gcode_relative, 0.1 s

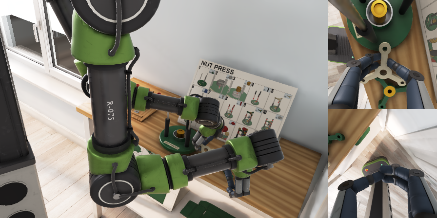R 422 -256 119, 0 0 -100, -28 -96 0, 0, tips 0 -5 128, 12 3 130, -12 5 130. L 523 8 53, -2 29 -96, 100 5 -1, 12, tips 0 17 144, 12 -9 146, -12 -14 146. Base. Camera -88 -629 770, 47 70 -55, 85 -52 7

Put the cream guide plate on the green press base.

T1 M100 (thumb) 0.0 -1.2 0.2
T2 G91 G1 X0.0 Y0.0 Z0.0 A0.0 B0.0 C0.0 S0.0
